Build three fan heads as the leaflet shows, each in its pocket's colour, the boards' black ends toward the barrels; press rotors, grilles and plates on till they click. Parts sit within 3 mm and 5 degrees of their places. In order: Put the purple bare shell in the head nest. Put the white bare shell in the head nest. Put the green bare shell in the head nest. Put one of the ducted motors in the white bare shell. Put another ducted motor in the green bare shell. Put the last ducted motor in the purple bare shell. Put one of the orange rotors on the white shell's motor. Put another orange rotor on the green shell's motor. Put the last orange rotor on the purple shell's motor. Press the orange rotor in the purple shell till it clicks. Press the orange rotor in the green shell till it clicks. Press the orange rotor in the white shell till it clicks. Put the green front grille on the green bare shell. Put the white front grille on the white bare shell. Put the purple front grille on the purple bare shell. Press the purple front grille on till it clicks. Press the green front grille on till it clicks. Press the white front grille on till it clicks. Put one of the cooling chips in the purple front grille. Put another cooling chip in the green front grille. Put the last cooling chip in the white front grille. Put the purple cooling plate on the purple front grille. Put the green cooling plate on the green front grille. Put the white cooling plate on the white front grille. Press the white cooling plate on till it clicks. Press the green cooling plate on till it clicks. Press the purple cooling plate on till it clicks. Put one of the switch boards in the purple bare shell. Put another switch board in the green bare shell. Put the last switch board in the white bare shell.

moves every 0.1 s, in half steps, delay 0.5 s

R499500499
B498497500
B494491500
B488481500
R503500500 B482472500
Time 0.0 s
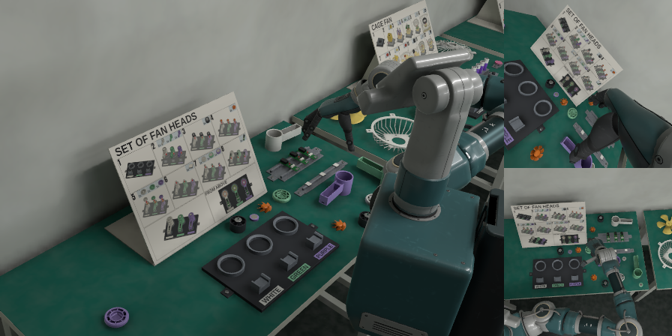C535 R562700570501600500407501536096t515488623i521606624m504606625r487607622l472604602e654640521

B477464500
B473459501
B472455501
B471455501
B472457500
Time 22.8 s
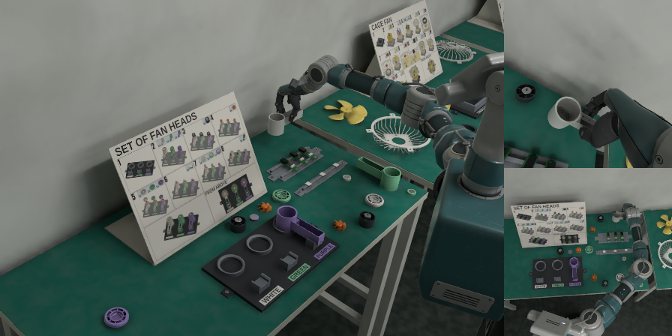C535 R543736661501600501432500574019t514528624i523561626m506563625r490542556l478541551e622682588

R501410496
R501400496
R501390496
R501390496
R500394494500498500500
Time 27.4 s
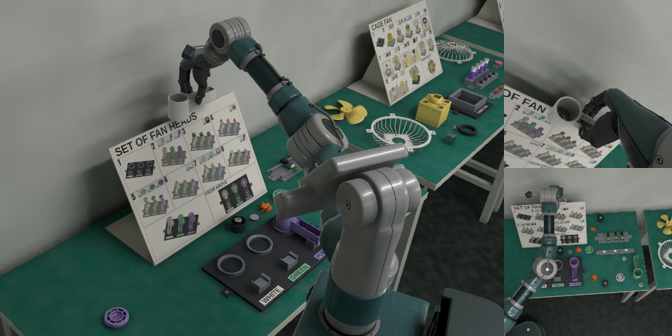C535 R476681582501600501433500574019t514528624i523561626m506563625r489543556l478542551e544663507

R503486492500502500500
R509492483500508500500
R516504470500514500500
R526514461500520500500
R529518452500526500500
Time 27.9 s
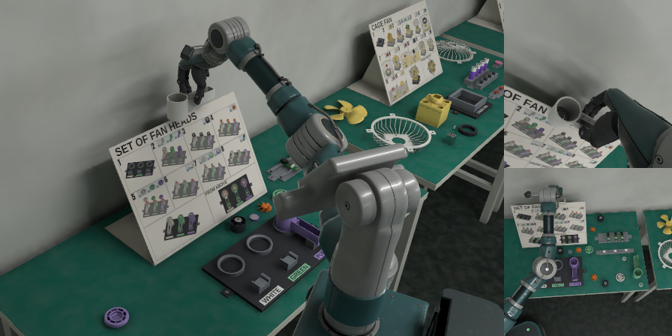C535 R475681581501600501433500574019t514528624i523561626m506563625r489543556l478542551e544663507

R531522441500530500500
R534524432500534500500
R540528424499540499500
R544532420499544499500
R547538414499546499500
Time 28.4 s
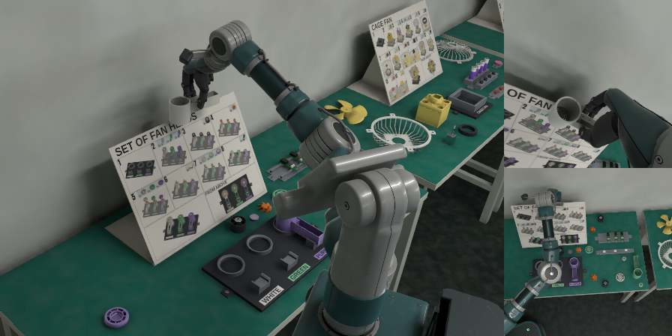C535 R479682575501600501441499581019t514528624i523561626m506563625r489543556l478542551e551666508

R547540411497548500500
R547540411497548500500
R547542411499548499500
R548544413499548499500
R547546414499548499500
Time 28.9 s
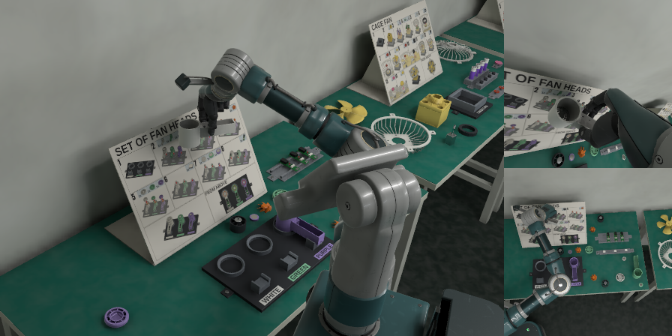C535 R488689557501600502472498596019t514528624i523561626m506563625r489543556l478542551e568669507

R546550415499546499500
R541550420497544497500
R530536442497530497500i499488496
R514520469497516500500
R507512484497510500500e500498500
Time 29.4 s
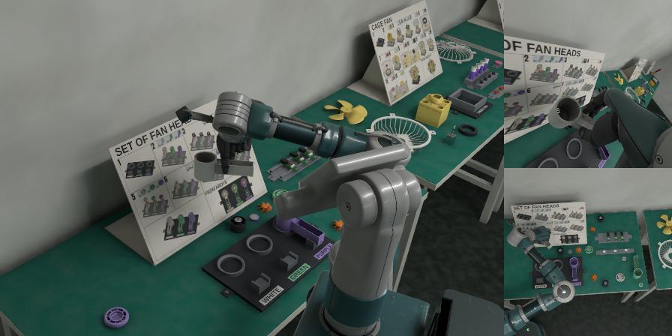C535 R500700535500600502514498599019t514528624i523561626m506563625r489543556l478542551e578670505

R506510486499508499500e500498500
R506510483499506499500e503500500
R507510484499506499500e506500500
R509508486500506500500e507500499
R506508486500506500500
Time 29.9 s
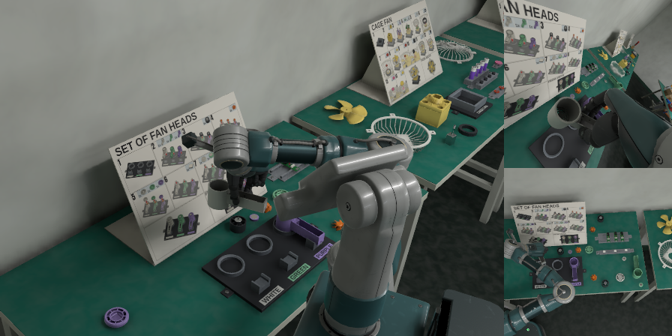C535 R507710521500600502540498592019t514528624i525561626m506563625r489543556l478542551e579670505

R507508484500506500500
R507508484500508500500
R507508484501508499500e507502499
R506510486500508497500
R511524477499512499500
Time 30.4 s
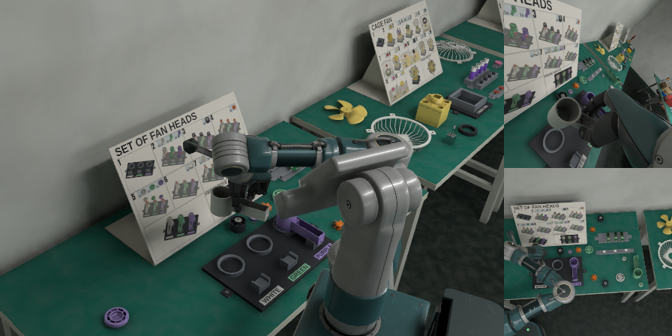C535 R509712518501600501545499589019t514528624i525561626m506563625r489543556l478542551e579670505

R521552459500522500500
R529580449500526500500e499522501
R523588458500522500500e493530504
R514582472500514500500
R509568483500508500500
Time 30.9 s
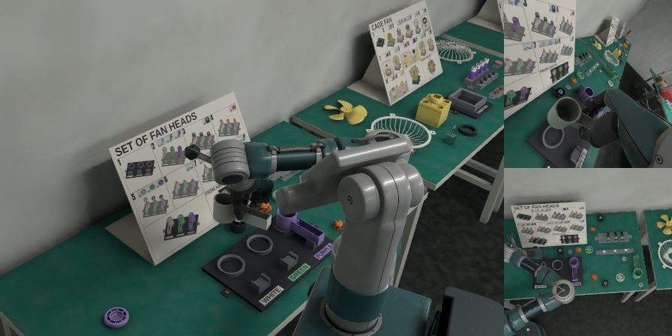C535 R511715515501600501551499586019t514528624i525561626m506563625r489543556l478542551e579668505

R506554489
R503538494500502500500t504518495i497488495m500494498
R501522499
R501508499
hold
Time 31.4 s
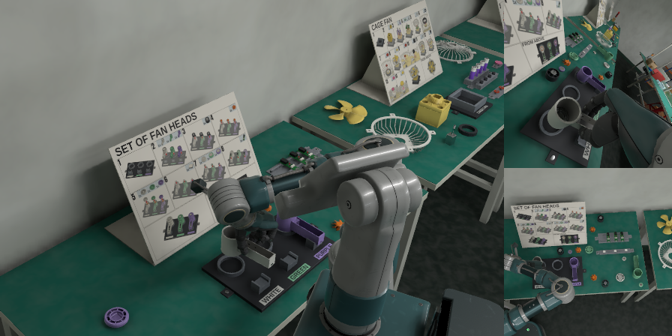C535 R516735506501600501565499576019t514528624i525561626m506563625r489543556l478542551e577672506

R500498497
hold
hold
hold
R500498500
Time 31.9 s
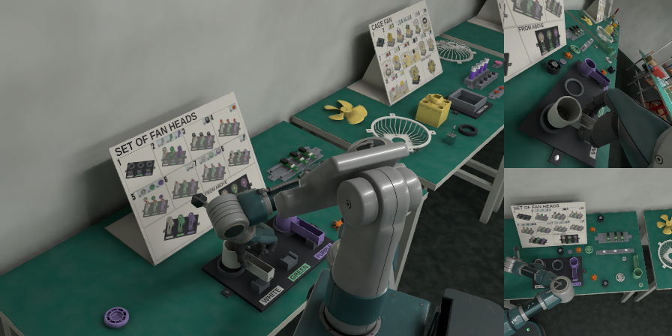C535 R516743505501600501566499575019t515528624i524561625m507563625r489543556l478542551e575673506

R501498501
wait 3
R499506496
R496514496500502500500
R496520496
R499522496
R501520496
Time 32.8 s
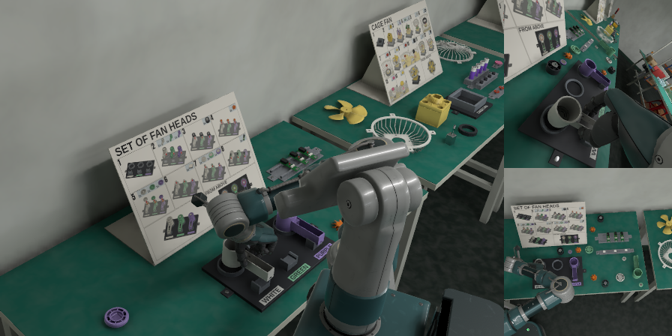C535 R516743506501600501566499575019t515528624i524561625m507563625r489543556l478542551e575673506

R501514499t502518495
R501506499
hold
hold
Rt501509498i499494498m500497499
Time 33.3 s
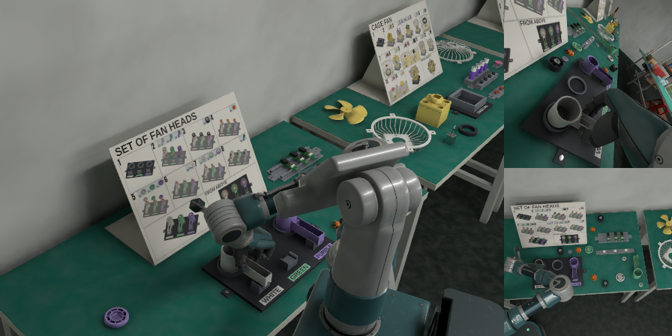C535 R515746505501600501566499575019t515528624i524561625m507562625r489543556l478542551e573674506

Rt500501500i500499500m500499500
Rt500499500i500501500m500501500
Rt500499500i500502500m500502500
Rt500499500i500502500m500503500
Rt500498500i500502500m500503500
Rt500492499i500509500m500508500r500498504l500499503
Rt500492500i500511500m500509500
Rt500496500r500498507l501498506
Rr500500504l501499503
Rr500500504l500500503
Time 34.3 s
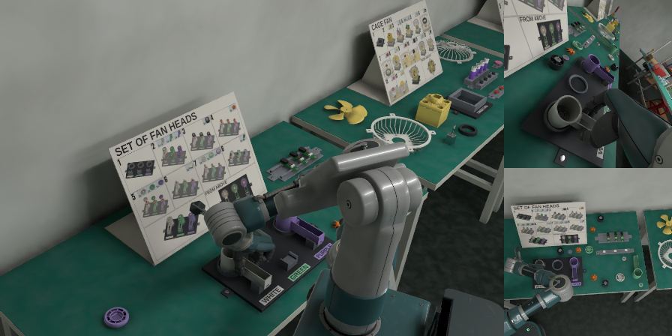C535 R515748505501600501566499575024t515525625i524564626m507565625r489543556l478542551e573675506

Rl500500502
R500494497r500500502
R500486497r500500502l501500501
R501474499l501500501
R503462497r500499501
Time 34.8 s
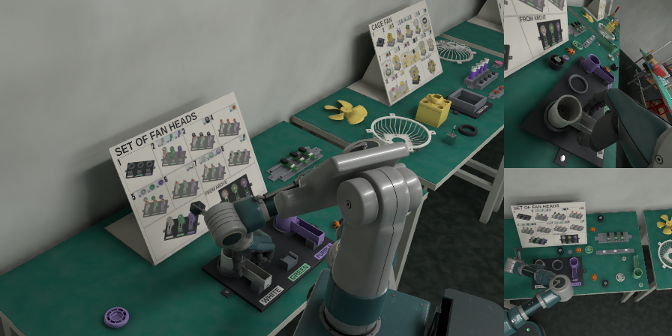C535 R515748505501600501566499575042t515518625i524575626m507575625r490541562l478540556e573675506

R503452497l500499501
R500446497
R500452497
R500464497
R501478499
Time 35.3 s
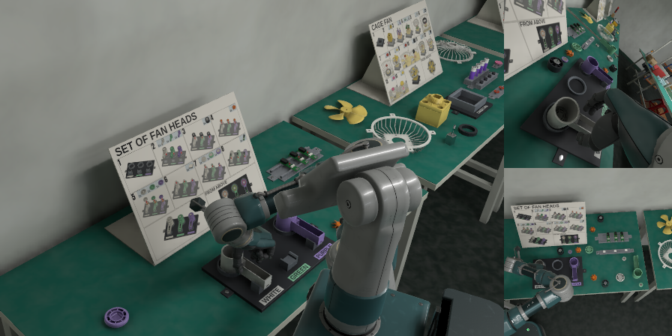C535 R515745505501600501566499575042t515518625i524575626m507575625r490541566l479540559e573674506

hold
hold
hold
hold
hold
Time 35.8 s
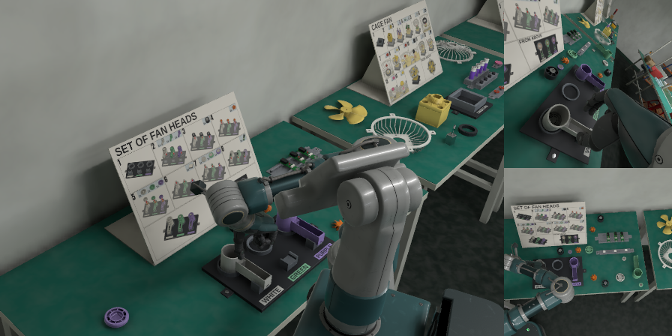C535 R515734505501600501566499575042t515518625i524575626m507575625r490540566l478539560e576672506

R501500496
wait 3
B499498500
B498494500
B496489500
B494483500
B492476500
B489470500
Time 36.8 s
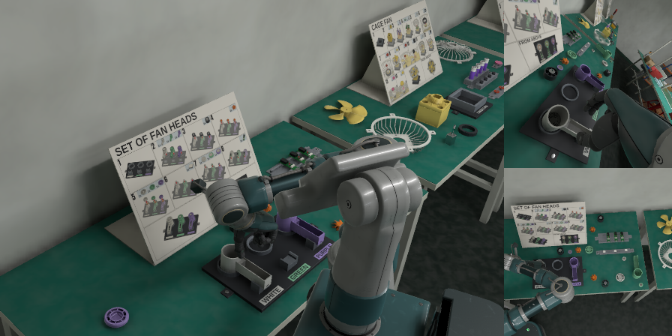C535 R515734505501600501566499575042t515518625i524575626m507575625r490540566l478539560e576672506

B487465500
B486461500
B485458500
B484454501
B483451501
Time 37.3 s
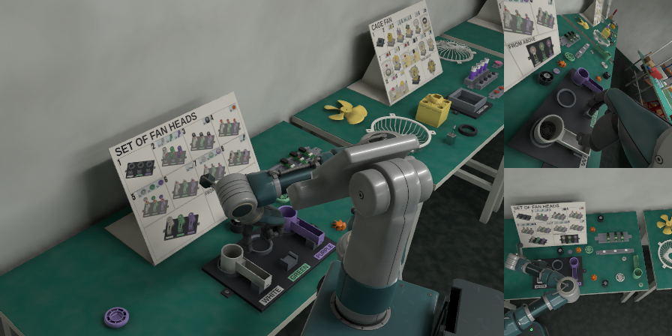C535 R521734512501600501566499575042t515518625i524575626m507575625r490540566l478539560e580672511

B482449500
B481448500
B481447500
B481447500
B481448500
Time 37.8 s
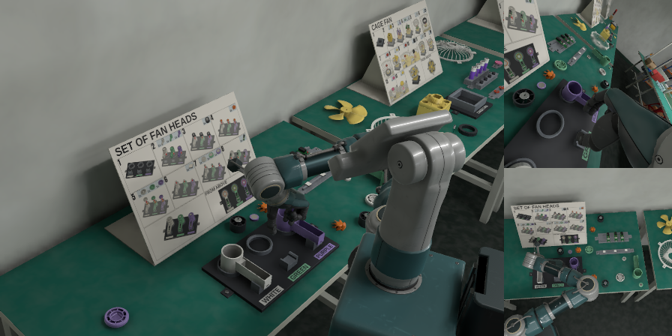C535 R535734529501600501566499575042t515518625i524575626m507575625r490540566l478539560e594672527

B482450501
B483452501
B484455500
B485458500
B487463500
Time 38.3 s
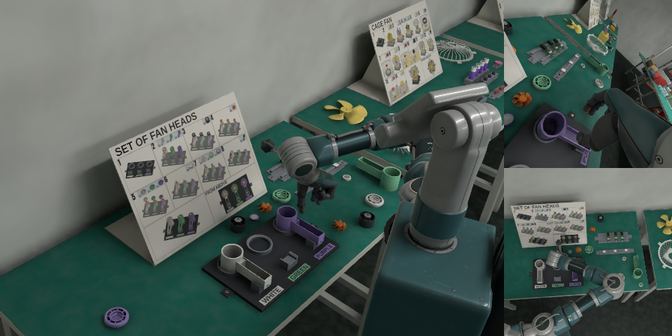C535 R554734551501600501566499575042t515518625i524575626m507575625r490540566l478539560e613672549

B488468500
B490473500
B492478500
B495484500
B497490500
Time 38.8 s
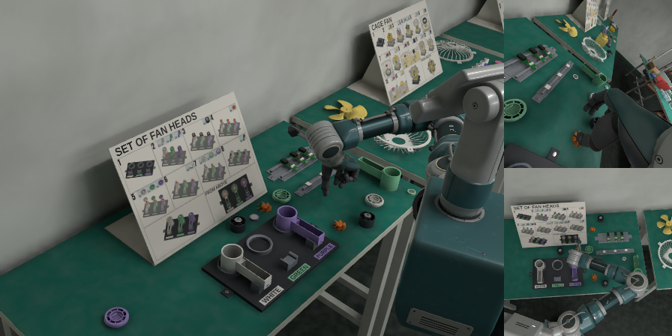C535 R569734568501600501566499575042t515518625i524575626m507575625r490540566l478539560e629672569

hold
hold
hold
hold
hold
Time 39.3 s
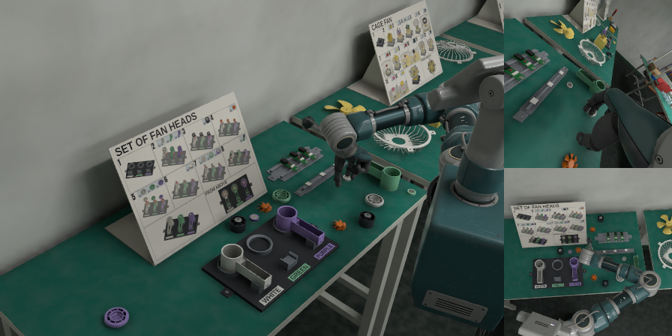C535 R579734579501600501566499575042t515518625i524575626m507575625r490540566l478539560e638672579

hold
hold
hold
R506498503t500498500i500502500m499503500
R511498511
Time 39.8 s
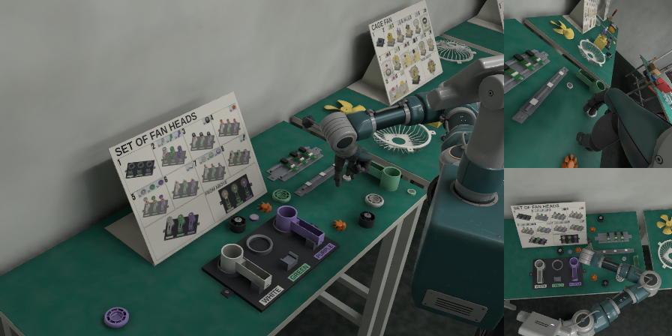C535 R579734579501600501566499575042t515518625i524575626m507575625r490540566l478539560e639672580

R523498523m500502500
R528498531
R537500543
R544500553501502501500
R553500562
R562498571500502500500
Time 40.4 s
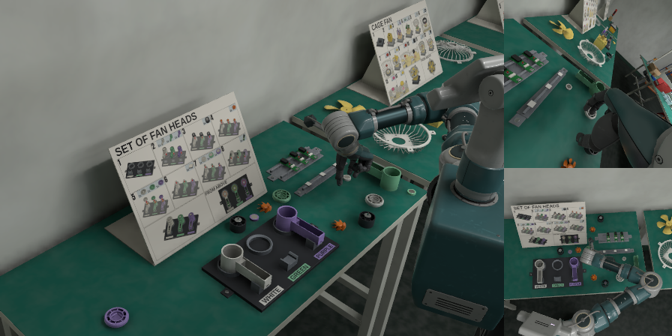C535 R580734581501600501566499575045t515517625i524577626m506577625r490540566l478539560e641672580

R566500578500502500500
R566502581501502501500
R563506575e543488475
R558508567503502500500e531492480
R544514553e521498487
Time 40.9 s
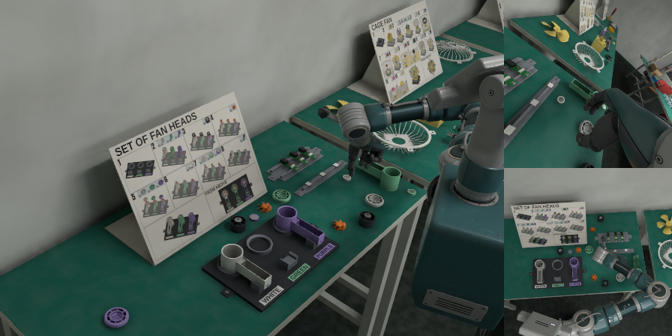C535 R590734593501600501567499574046t515516625i524577626m507577625r490540566l478539560e653668576

R532520538
R518522521
R508520509
R501510501
hold
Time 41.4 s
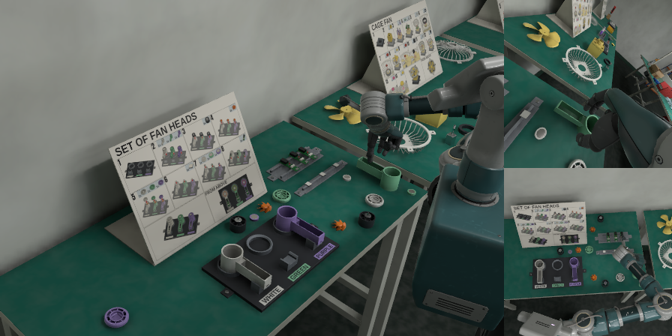C535 R607736614501600501568499573046t515516625i524577626m507577625r490540566l478539560e665664569

R500500497
hold
hold
hold
R499498499
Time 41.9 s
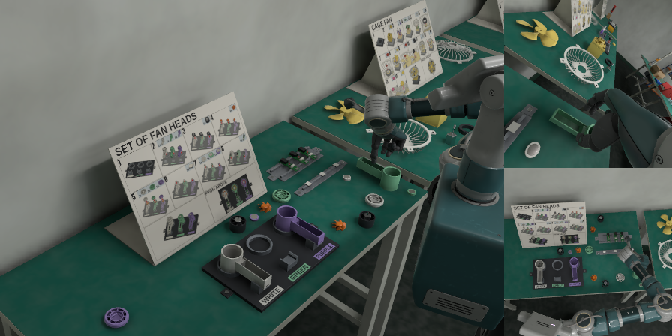C535 R611740619501600501568499573046t515516625i524577626m507577625r490540566l478539560e666664568

R497498497
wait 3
R501506499499500501500
R503516497
R503528497
R500532497
R499530499
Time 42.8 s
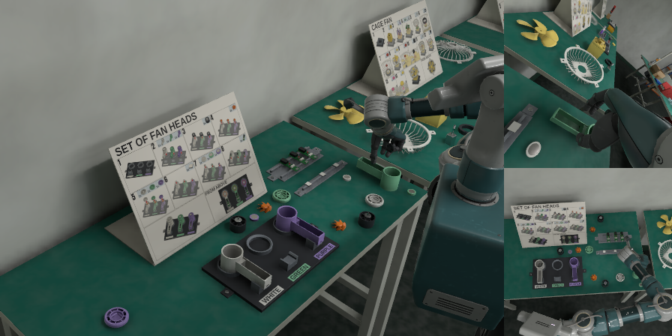C535 R611740619501600501568499573046t515516625i524577626m507577625r490540566l478539560e666664569

R500526497
R500520497
R500514497
hold
hold
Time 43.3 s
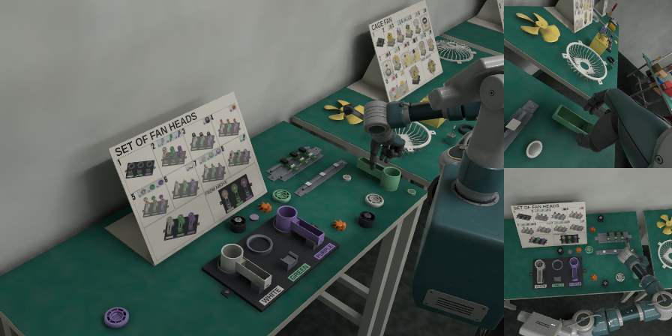C535 R611746618500600500568500573046t515516625i524577626m507577625r490540566l478539560e664664569

hold
hold
R501502499t500504500i500497500m500497500
R501504499t500506500i500495500m500495500
Rt500506500i500494500m500495500
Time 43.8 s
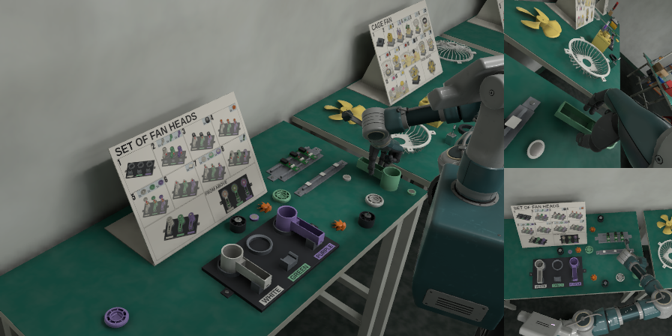C535 R611750618500600500568500573046t515516625i524577626m507577625r490540566l478539560e663665571

Rt500505500i500494500m500495500
Rt500505500i500494500m500495500
Rt500505500i500494500m500495500
Rt500505500i500494500m500495500
Rt500505500i500494500m500495500
Rt500500499i500499500m500495500
Rt500500499m500497500
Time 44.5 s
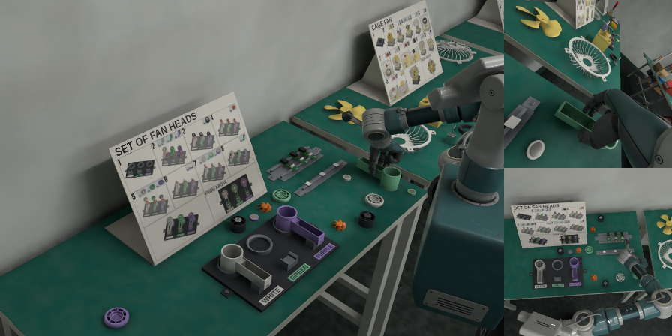C535 R611751618500600500568500573032t515523625i524570626m506571625r490540566l478539560e662665571

Rt501510498i499494499m500498499r500500499l501500499
Rt502518496i499491498m499495498r500500497l501500497
Rt502522494i498489497m499492497
R501498499i498489496m499492496r500500497l501501497
R501490499i498488496m500491496r500500497
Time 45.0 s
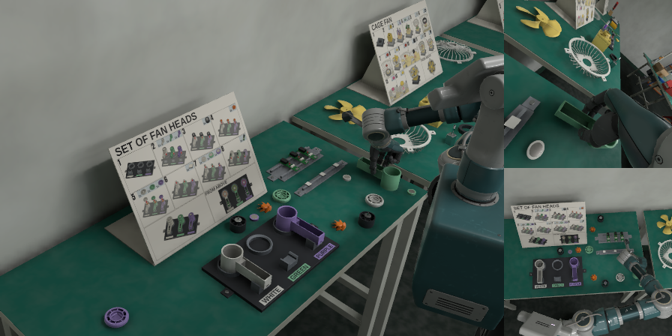C535 R611751618500600500568500573023t515526625i524564626m507564626r490540566l478539560e662665571

R500482497l501501498
R493472493500496500500r500500497l500500498
R486466489499488499500
R473464481500478500500r500501497l500500498
R463466474501470499500
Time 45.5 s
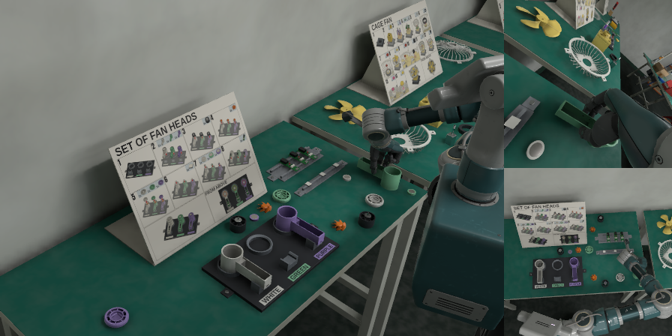C535 R611751619500600500568500573019t514529624i524563626m506563625r490540562l479539556e662665571

R455468466501460499500
R449472457500452500500r500501498l500501499
R442474450500444500500
R437476445500440500500
R435478440500438500500r500501499l500501499e511502494
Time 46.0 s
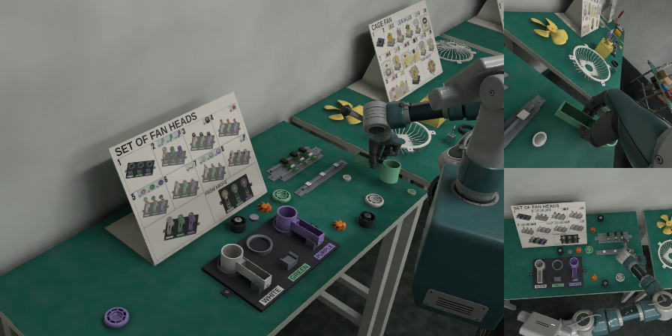C535 R607743616500600500560500580019t514529624i524563626m506563625r490540558l479540553e665664569

R437480439500436500500
R437480436500434500500
R438482435500434500500
R439484433499434501500
R439484433499434501500
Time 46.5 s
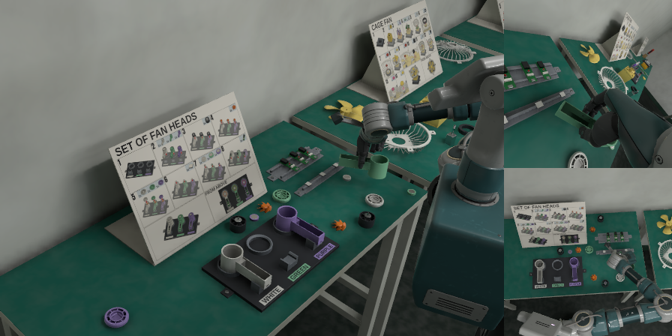C535 R594737606501600501523499597019t514529624i524563626m507563625r490541557l478541552e666662568

R441486432499434501500
R441486432499434501500
R442488430499434499500
R442488430500434500500
R444488429499434501500
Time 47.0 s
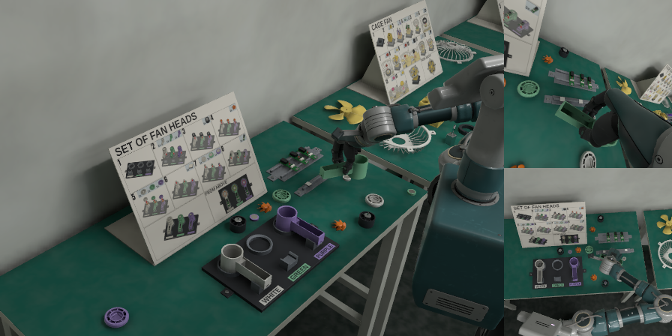C535 R577732589501600501460500592019t514529624i524563626m507563625r490542556l478542551e667662568

R445488428499436501500
R447490426499436501500
R448492425497434500500
R449494426499434499500
R449496426500434500500
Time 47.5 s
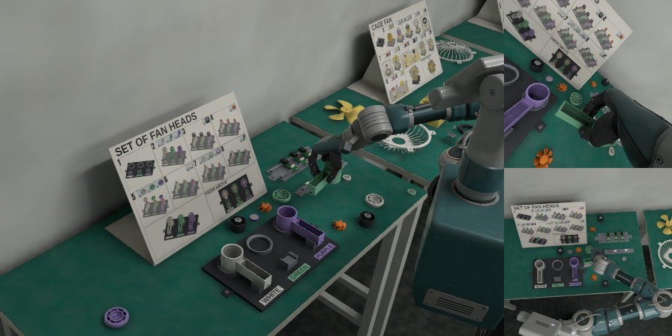C535 R561729572501600501416501554019t514529624i524563626m507563625r490542556l478542551e663663570

R452498423499434501500
R454500422499434501500
R457506419499434501500
R457514419499436501500e414526515
R461526423500440500500
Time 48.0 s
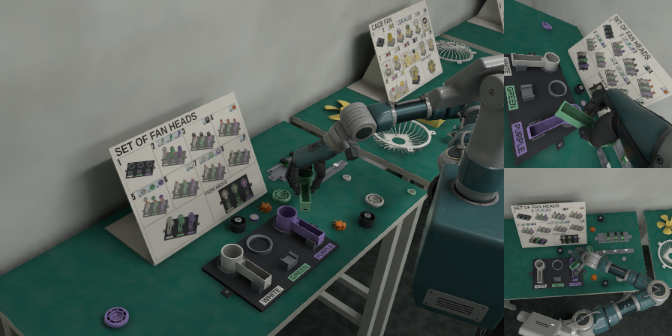C535 R548727553502600500400502499019t514529624i524563626m507563625r490542556l478542551e651667576

R468536431500446500500
R482548448500460500500
R490552467499476501500
R497544483499488501500
R499530490
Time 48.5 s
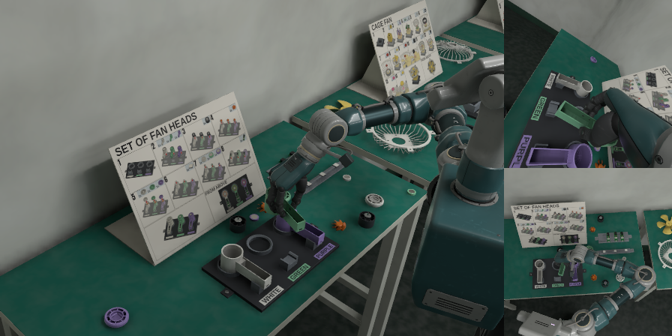C535 R537729535501600500414501448019t514529624i524563626m507563625r490542556l478542551e630675582

R500514494
hold
R501500499
hold
R501500499t504519494i498488496r499501500
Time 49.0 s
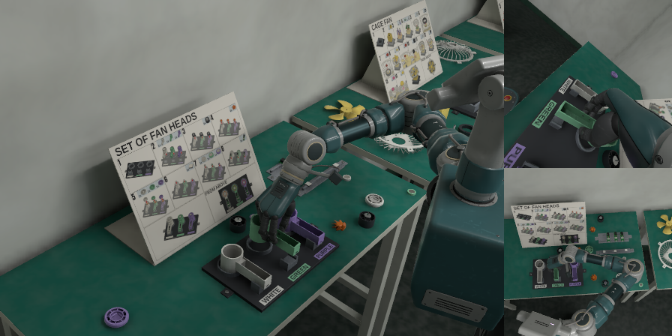C535 R531741524502600500435501424019t514529624i524563626m507563625r490542556l478542551e616682582

R503502500500502500500
R504504501500504500500
R504512501500504500500
R503520500
R501522499500502500500
R500520497
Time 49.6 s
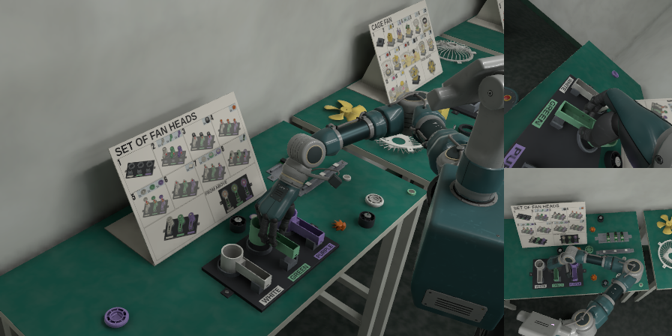C535 R531742524501600500435501424019t515529624i524563626m507563625r490543556l478542551e616683582

R501516496
R503512497
R501506499
hold
hold
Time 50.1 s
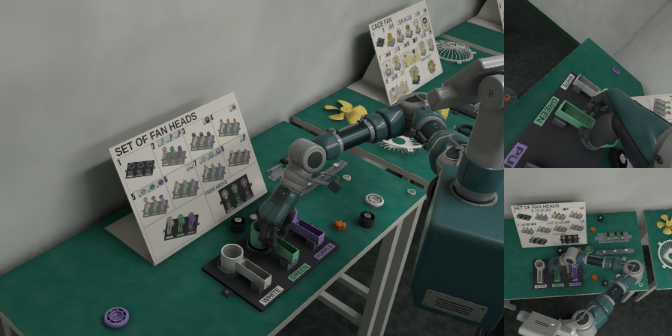C535 R532747525501600499433501426019t515529624i524563626m507563625r489543556l478542551e617683581

R504504499
hold
hold
hold
R503496497t502519494
R501486499
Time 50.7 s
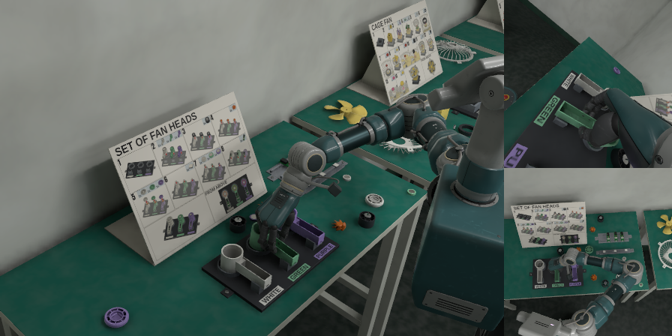C535 R532748524501600499433500426018t515529624i524563626m507563625r489543556l478542551e617684581

R501476499
R500472497
R500476497
R499482499
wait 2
R503498497
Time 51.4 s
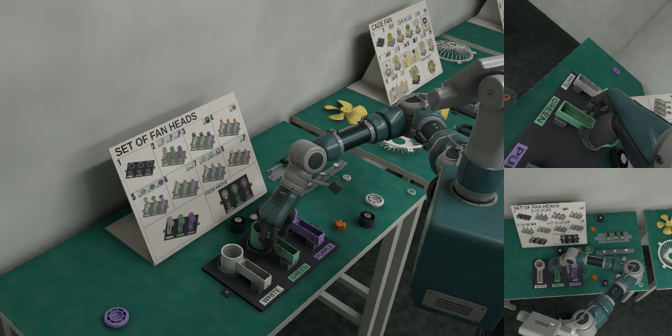C535 R532746525501600499433500426018t515529624i524563626m507563625r489543556l478542551e617684581

hold
hold
R500504497499498499500
R500510497
R500516497
R500518497
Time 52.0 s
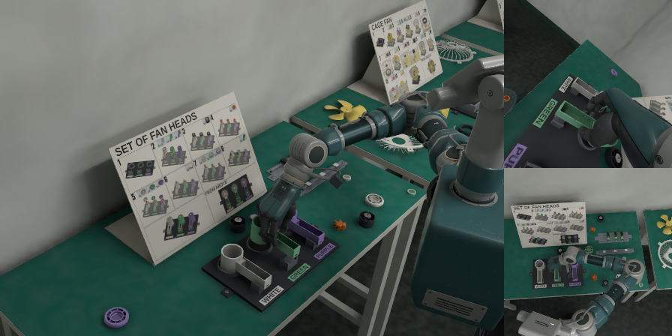C535 R532742525501600499433500426018t515529624i524563626m507563625r489543556l478542551e617683582

R500520497
R503518497
R503514497
R501510499
hold
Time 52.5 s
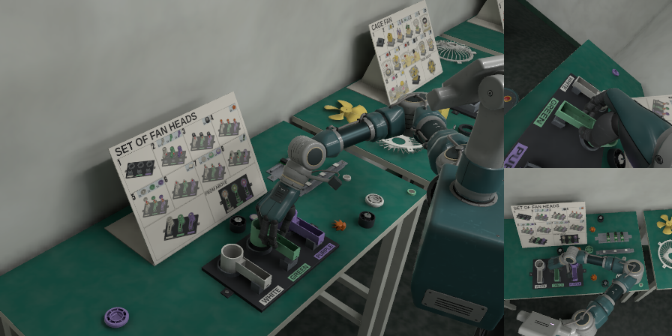C535 R532745525502600499433500425018t515529624i524563626m507563625r489543556l478542551e617683581

hold
R501504499
R503504497
hold
hold
